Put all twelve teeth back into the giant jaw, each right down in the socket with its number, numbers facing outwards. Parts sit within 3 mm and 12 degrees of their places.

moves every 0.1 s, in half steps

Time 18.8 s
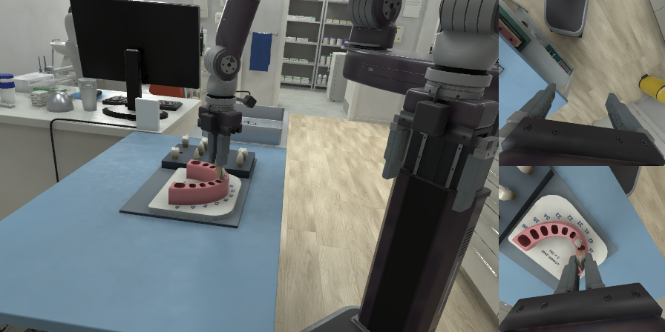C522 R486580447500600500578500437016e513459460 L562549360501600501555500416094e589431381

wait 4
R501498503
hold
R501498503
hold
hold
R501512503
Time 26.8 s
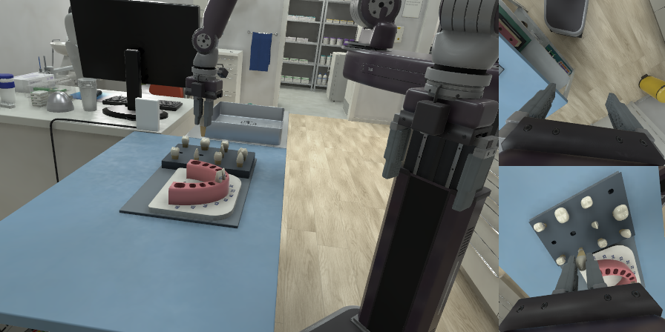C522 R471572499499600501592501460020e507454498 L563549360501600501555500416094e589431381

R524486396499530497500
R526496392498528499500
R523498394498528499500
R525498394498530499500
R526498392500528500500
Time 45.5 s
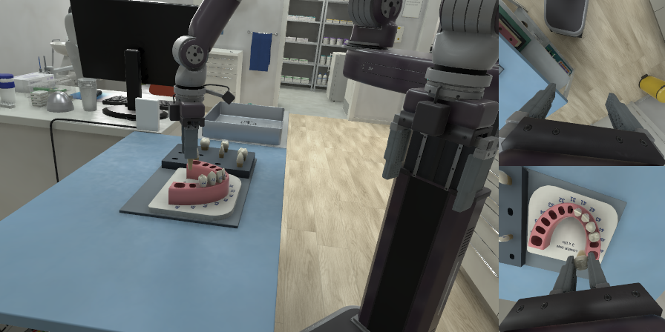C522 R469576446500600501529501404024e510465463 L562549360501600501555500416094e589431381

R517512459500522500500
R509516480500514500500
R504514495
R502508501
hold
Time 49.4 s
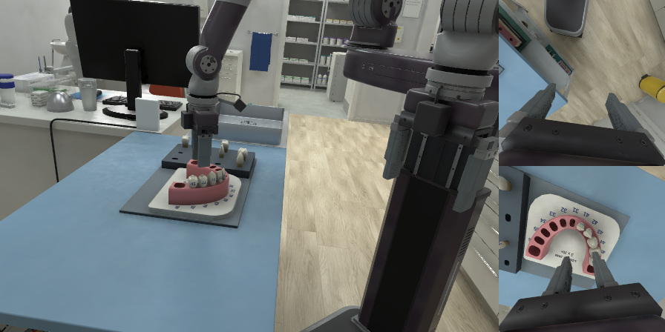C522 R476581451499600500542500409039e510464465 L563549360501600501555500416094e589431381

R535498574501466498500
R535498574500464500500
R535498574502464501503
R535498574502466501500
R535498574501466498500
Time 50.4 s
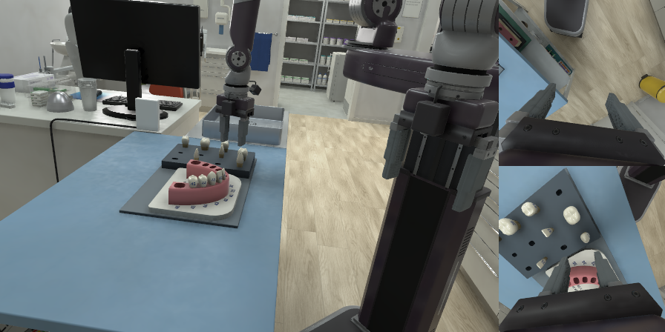C522 R495581490500600500590500455046e510455491 L562549360501600501555500416094e589431381

R534502572502466501500
R530508564501466498500
R524516551501470498503
R514520533500478500500
R507518517500486500500
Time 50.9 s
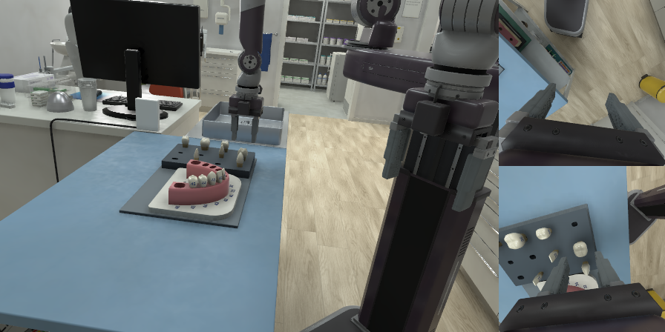C522 R502584504500600500598500481049e510457504 L562549360501600501555500416094e589431381

R502512507
R499506502
hold
hold
hold
hold
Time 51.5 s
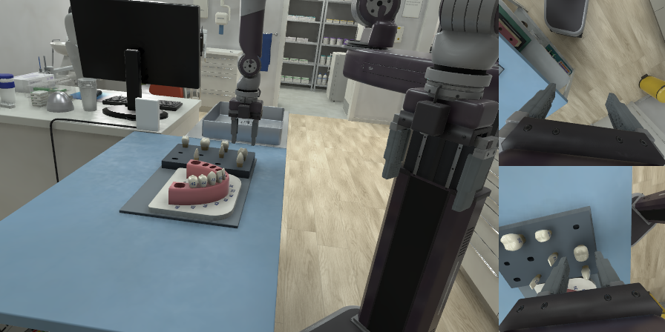C522 R502587506500600500599500485049e510460504 L562549360501600501555500416094e589431381

hold
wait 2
R501514498
R501532498
R500538500
R500534500
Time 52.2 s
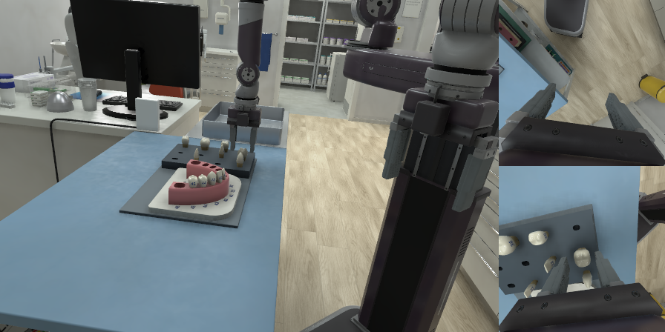C522 R502594506501600500599499485049e509465504 L562549360501600501555500416094e589431381

R502524501
R502512501
hold
hold
hold
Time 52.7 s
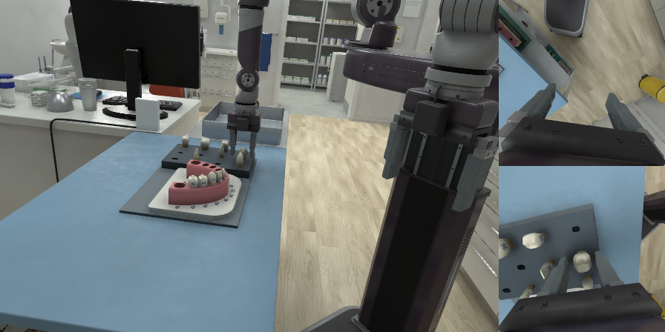C522 R502596506500600500599500485049e510469504 L562549360501600501555500416094e589431381

R502500501502500501460
R502500501502500501460
R503498499499500502460
R503496499500500500490
R502498501500500500490
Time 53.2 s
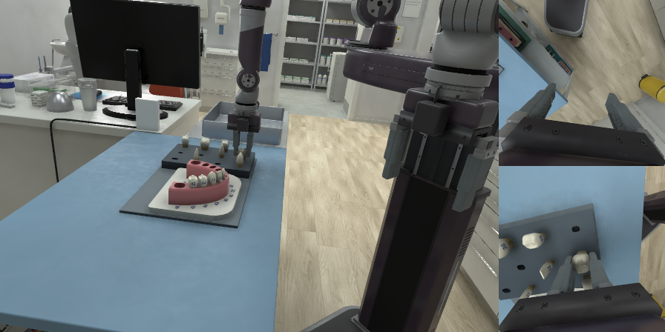C522 R502596506500600500599500485029e511469504 L562549360501600501555500416094e589431381

R502498501500498500490
hold
hold
hold
hold
R503470499499502502500
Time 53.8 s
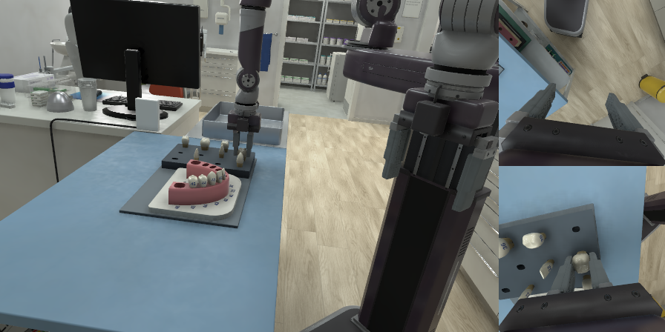C522 R502596506500600500599500486029e511469504 L562549360501600501555500416094e589431381

R503440499500506500500
R501426496500518500500e495428496 Le502500501
R501426492500530500500
R494434481500536500500
R487446470499536497500
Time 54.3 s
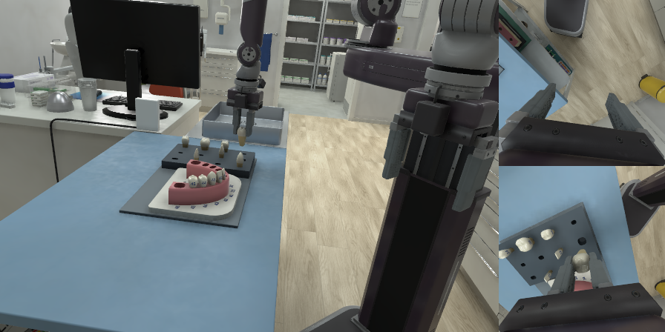C522 R500578503499600500593501463029e513452502 L563549360501600501555500416094e589431381

R479462457499536497500
R471476443500536500500
R464486434500536500500
R462494427500538500500
R461498425498538499500
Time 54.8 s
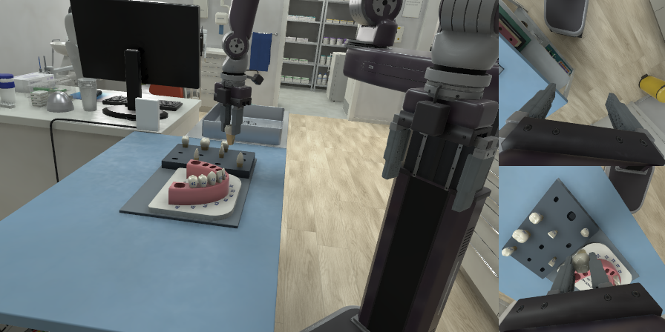C522 R491573486500600501575500434029e513449489 L562549360501600501555500416094e590431382

R459498424497536501500
R459498424497536501500
R459498424499536502500
R460498422499538502500
R459498424497538501500
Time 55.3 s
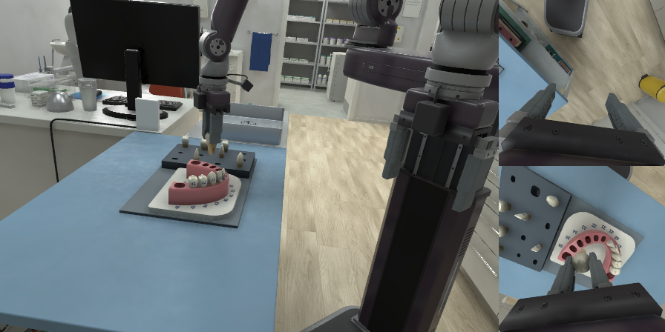C522 R479573466500600501547501412029e512454476 L562549360501600501555500416094e590431382

R459498424497536501500
R461498425498536499500
R459498424500536500500
R460500426499536502500
R464508434497536501500
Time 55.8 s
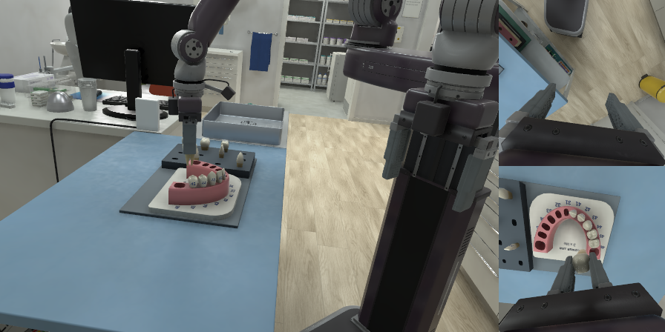C522 R467574446500600501515501401029e511463465 L562549360501600501555500416094e590431382

R471518445497532501500
R482526466499524502500
R494528487499516502500
R499520497
R502510501
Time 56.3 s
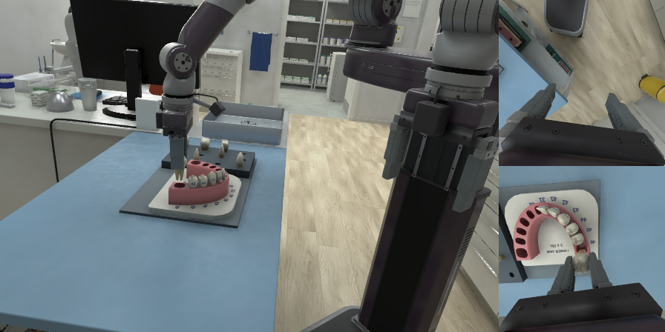C522 R464580439500600500499500400029e510474461 L562549360501600501555500416094e590431382

hold
hold
hold
R501512503
R501524503
R501532503
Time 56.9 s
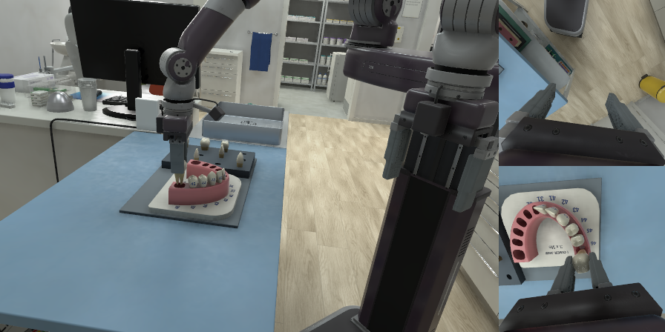C522 R464583440500600501499501400029e509477461 L563549360501600501555500416094e590431382

R502534501
R502532501
R502524501
R502518501
R502512501
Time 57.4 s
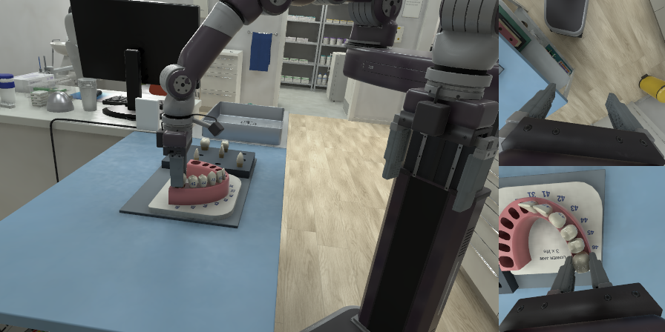C522 R464591440500600500499500400029e509485460 L562549360501600501555500416094e590431382

R502504501
hold
hold
R500500500500500500510
hold
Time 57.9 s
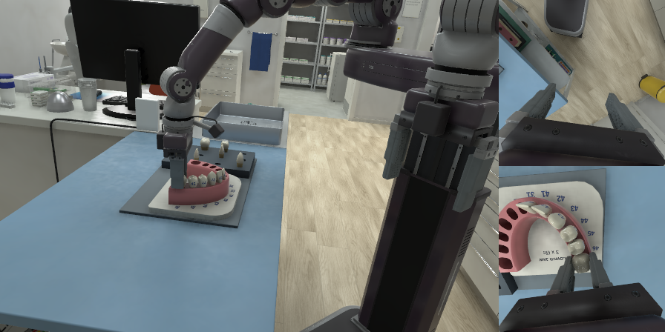C522 R464592440500600501499501400039e509485460 L563549360501600501555500416094e590431382

hold
hold
R503498503
hold
hold
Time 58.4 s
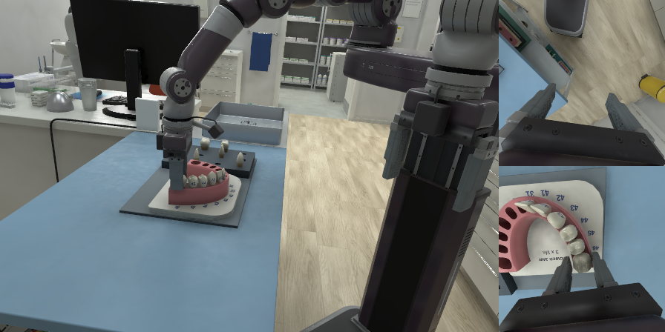C522 R464592440500600501499501400039e509485460 L563549360501600501555500416094e590431382

hold
R502472501498502499500
R504448501500506500500
R504446508500518500500
R504458514500530500500
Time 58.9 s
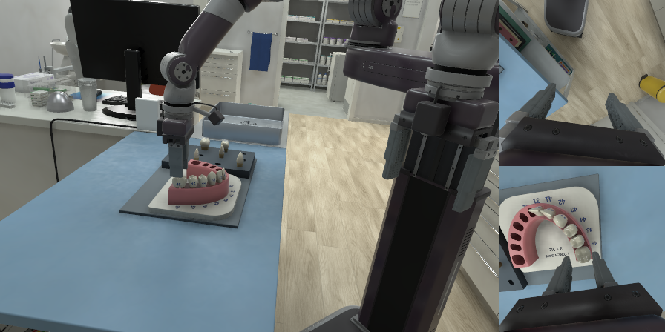C522 R464583441500600500489500401039e509477461 L563549360501600501555500416094e590431382

R503474529500536500500
R503486539500538500500
R504494548500538500500
R505496551500536500500
R505496551501536498500
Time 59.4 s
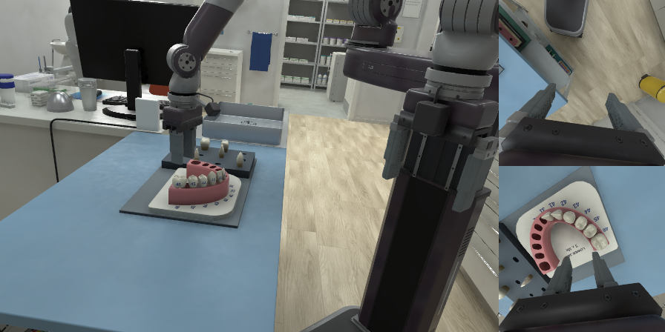C522 R464581450500600500459499409039e508470467 L562549360501600501555500416094e590431382

R505498551501536498500
R505500551502536501500
R503498552502536501497
R505498551500536500500
R503496550500536500500
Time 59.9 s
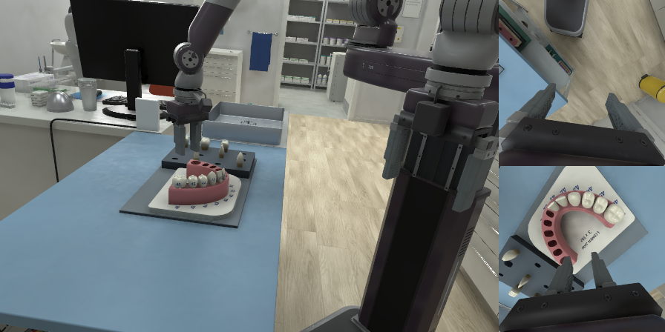C522 R465581465500600500428499431036e506467475 L562549360501600501555500416094e590431382

R505498551502536501500
R505498551502536501500
R503498550500536500500
R503498550500536500500
R505498551500536500500
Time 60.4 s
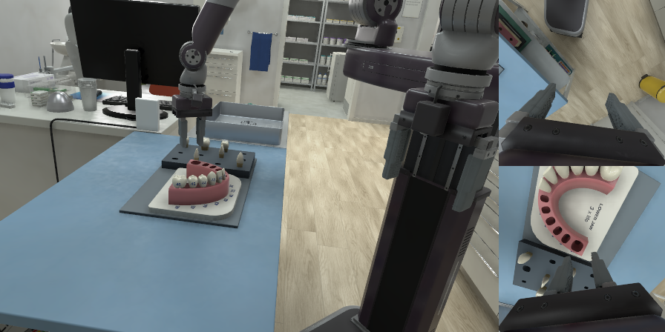C522 R466581479500600500409500459036e505465483 L562549360501600501555500416094e590431382

R505498551500536500500
R504498548501536498500
R504500548503536499500
R505504546502536501500
R505506544500536500500
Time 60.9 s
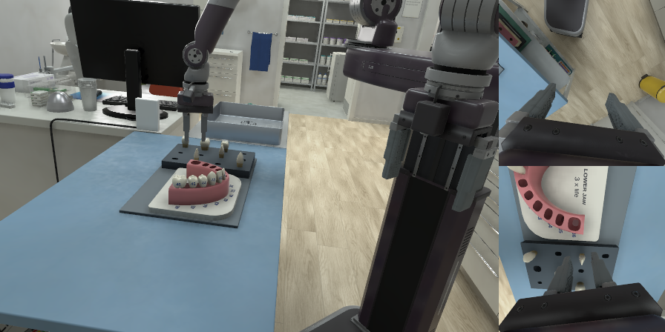C522 R467582491500600500401500489036e505465492 L562549360501600501555500416094e590431382

R506510538500534500500
R504514531502528501500
R502514520502522501500
R502514511500516500500
R503512503
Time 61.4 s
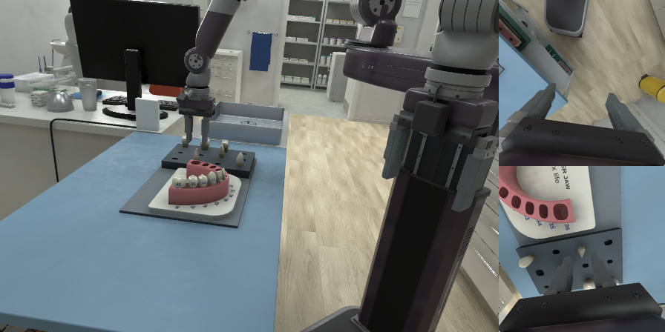C522 R467586498501600500401501514036e504468497 L562549360501600501555500416094e590431382

R502506501
hold
hold
hold
R503516499
R503532499
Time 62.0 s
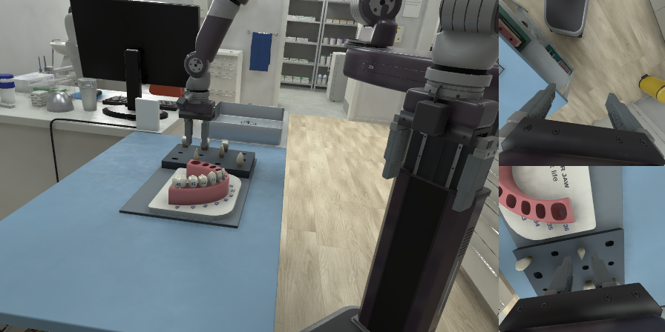C522 R467588498500600500401500514036e504471497 L562549360501600501555500416094e590431382

R503538499
R502534501
R504524501
R502512501e492510499 Le500502500
R503504499
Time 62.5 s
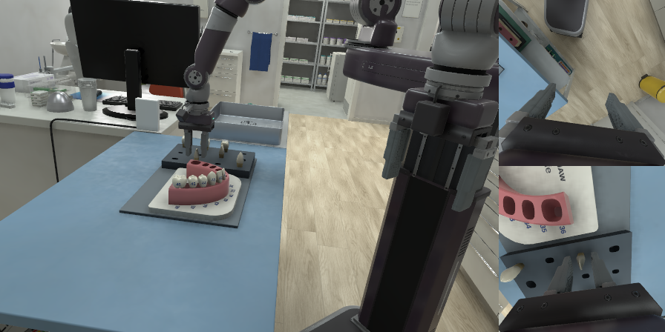C522 R467596498501600500401501514036e502478497 L562549360501600501555500416094e590431382

hold
hold
R502496501502500501464
hold
R503498499
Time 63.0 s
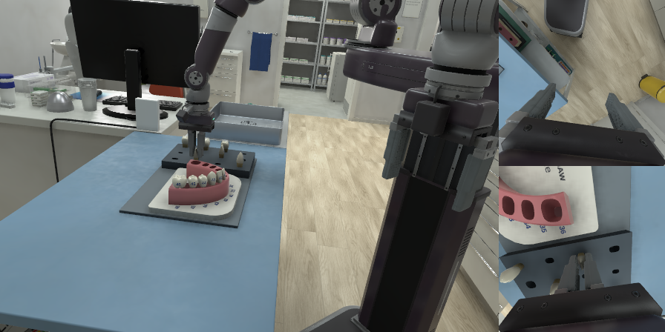C522 R467596498500600501401500514015e502478497 L562549360501600501555500416094e590431382

hold
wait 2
R504472501
R504444499
R508422488500496500500
R518414473498492499500
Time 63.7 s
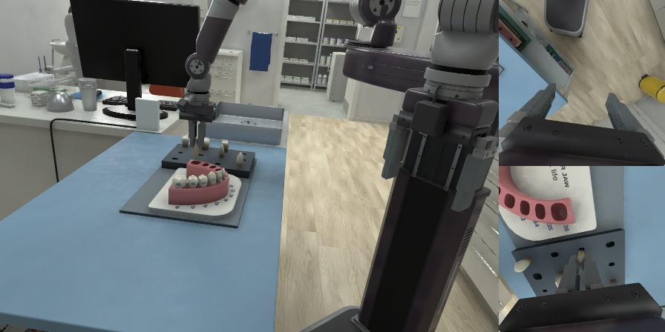C522 R468587497500600501401499513015e503468496 L562549360501600501555500416094e590431382

R531430449498490499500
R543456428501490498500
R551480416501490498500
R552492412498490499500
R553498411498490499500
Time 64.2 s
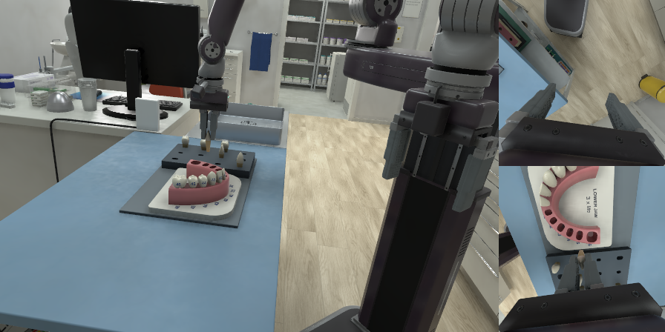C522 R478576479499600500400499504015e509455483 L562549360501600501555500416094e590431382

R552498412500490500500
R550500420500492500500
R543504428498494499500
R528512451499494497500
R515520476
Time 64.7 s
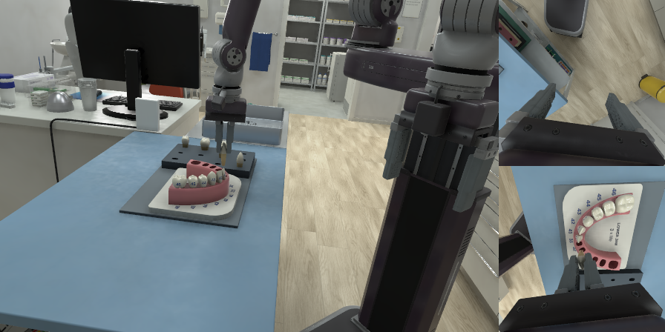C522 R489578459500600501400500497015e514455468 L563549360501600501555500416094e590431382

R507518492
R503508499
R501502503
hold
hold
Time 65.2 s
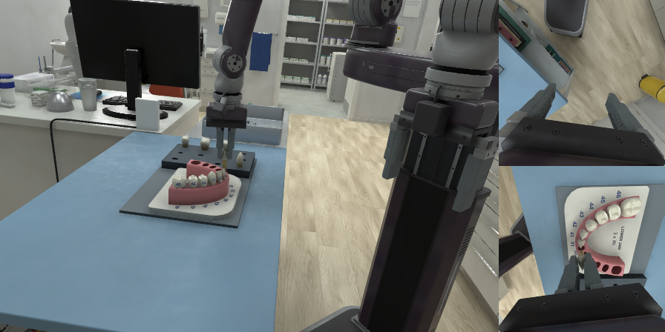C522 R489580458500600500400500496015e514457467 L562549360501600501555500416094e590431382

hold
R503510499
R503524499
R502532501
R502534501499500502500
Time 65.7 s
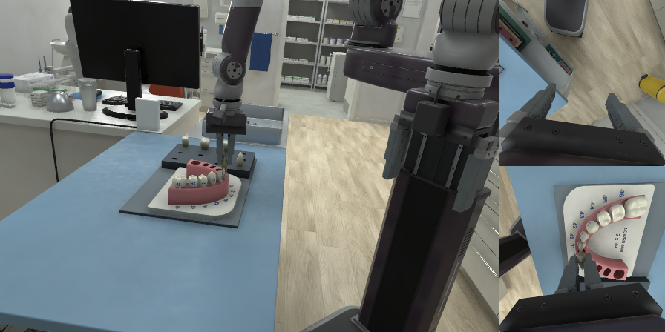C522 R490585457501600501400501496015e512462466 L563549360501600501555500416094e590431382

R502532501
R502526501
R502518501
R502512501
hold
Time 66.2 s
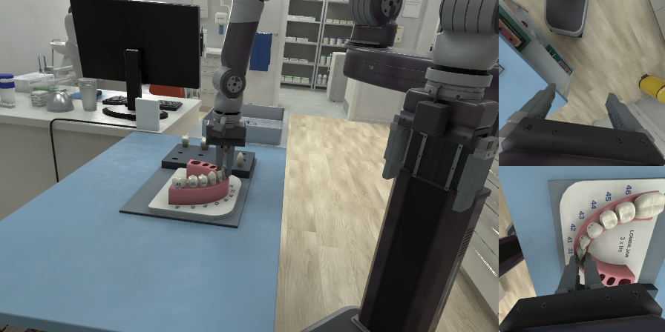C522 R490592457500600500400500496015e511468466 L562549360501600501555500416094e590431382

hold
R503502503500500500510
hold
hold
R500498500
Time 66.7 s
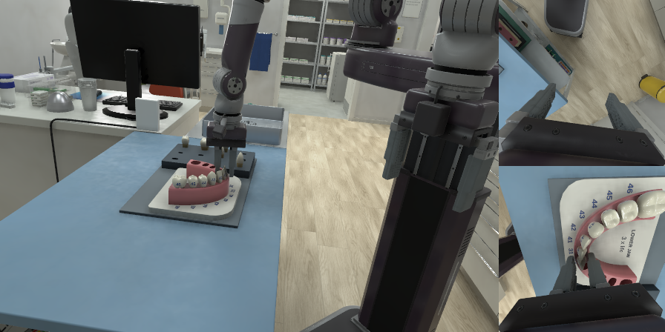C522 R490592458500600500400500496025e511468466 L562549360501600501555500416094e590431382

hold
hold
R502470501
R502446507500500500503
R501444532500504500500
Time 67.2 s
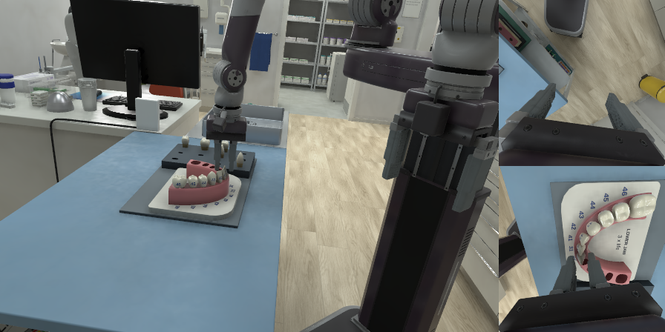C522 R489587458499600500400499496028e512463467 L562549360501600501555500416094e590431382

R497456563501508498500
R494476587501510498500
R494492600501510498504
R493498604500510500500
R493498604500510500500
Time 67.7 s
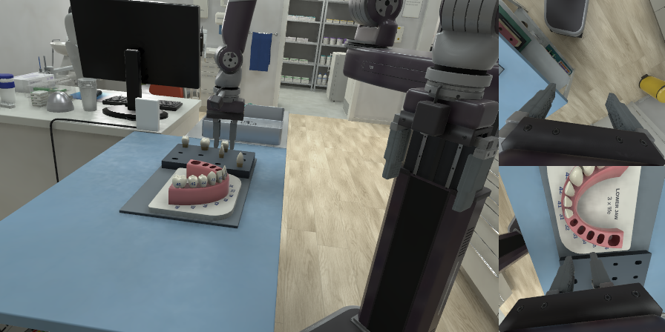C522 R488581480500600500400500505032e510457483 L562549360501600501555500416094e590431382

R494498602500510500500
R494500600502508501504
R494508594502508501500
R496516582502508501500
R498522554502506501500
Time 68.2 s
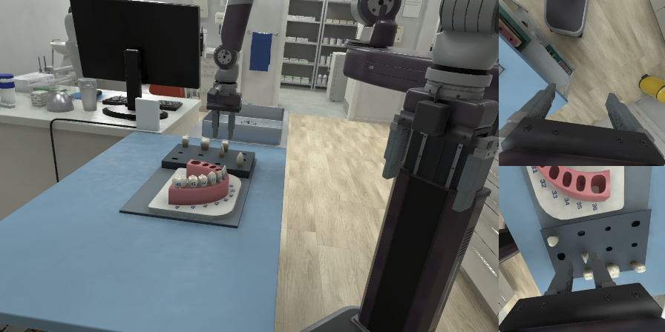C522 R486583506500600499401500513036e508459503 L563549360501600501555500416094e590431382

R499522527502504501500
R500516511
R501508503
hold
hold
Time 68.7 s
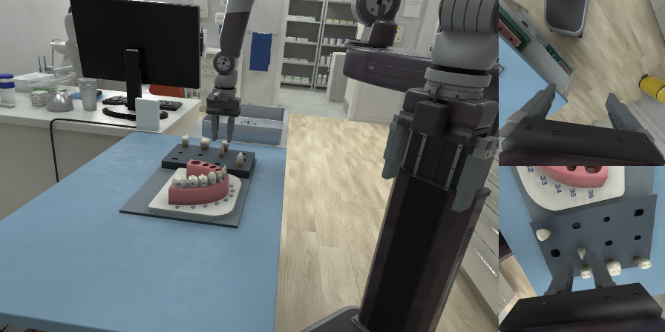C522 R486587509500600500401500515036e507463505 L562549360501600501555500416094e590431382

hold
R504514501
R504532501
R504538501
R502534501
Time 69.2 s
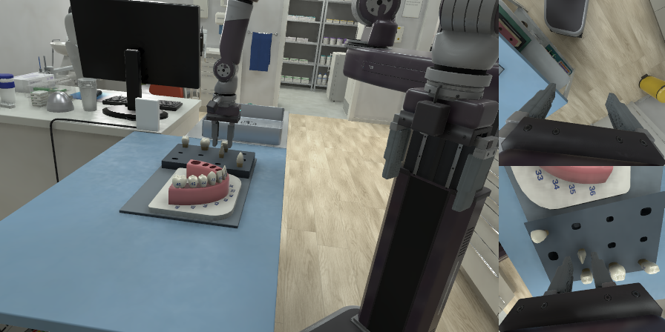C522 R486593509500600500401500515036e506468506 L562549360501600501555500416094e590431382

R502524501
R503514499
hold
hold
hold
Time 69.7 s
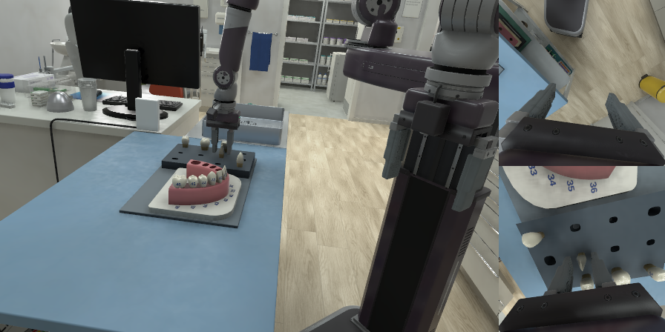C522 R486597509500600500401500515036e506472506 L562549360501600501555500416094e590431382

R502498501500500500465
hold
hold
hold
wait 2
R504472499
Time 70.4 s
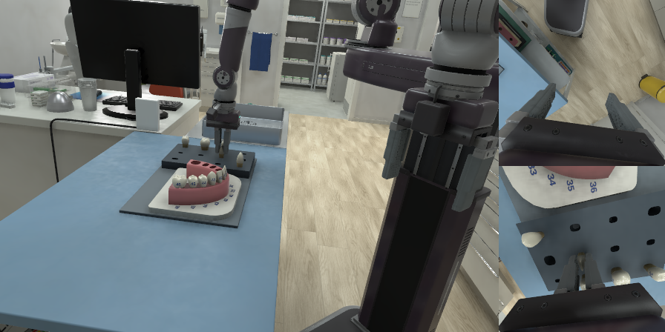C522 R486597509500600500401500515016e506472506 L562549360501600501555500416094e590431382

R503442497500498500500
R503420486500486500500
R507416469501474498500
R509432439501470498500
R509458416499470497500
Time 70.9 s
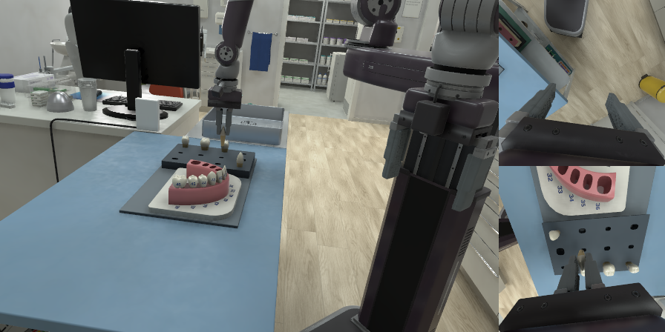C522 R486579502499600501400499499016e510455500 L563549360501600501555500416094e590431382

R507482403498472499500
R509494397498474499500
R509498397498474499500
R508498399498474499500
R509500403498476499500
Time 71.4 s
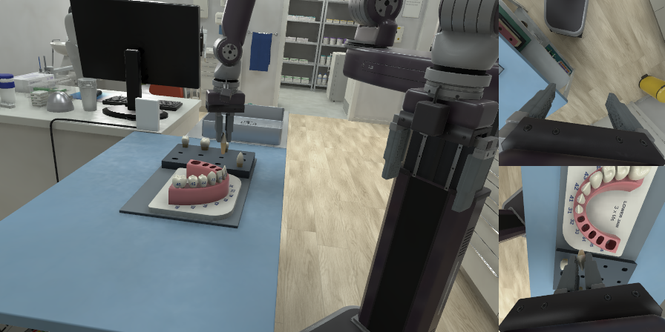C522 R487576476500600501403500474016e512453480 L562549360501600501555500416094e590431382

R509502414498478499500
R506512443498484499500
R504520472497492501500
R501516490499496502500
R501508498
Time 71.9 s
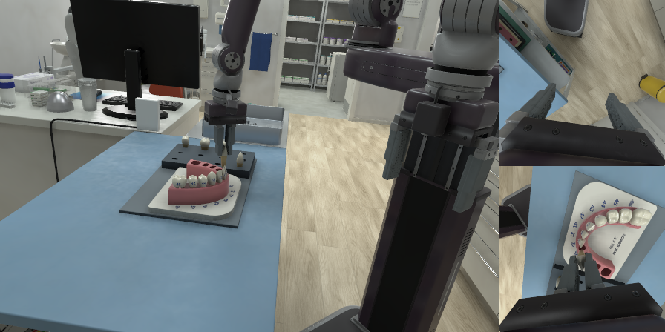C522 R488580462500600500407500463016e513457470 L562549360501600501555500416094e590431382

hold
R504500501
hold
R502498501
R502500501
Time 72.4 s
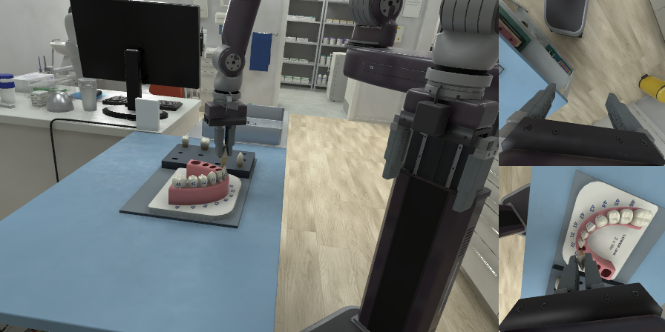C522 R488580462500600501407500462016e513457470 L563549360501600501555500416094e590431382

R502510501
R502522501
R500532500
R502536501
R502532501
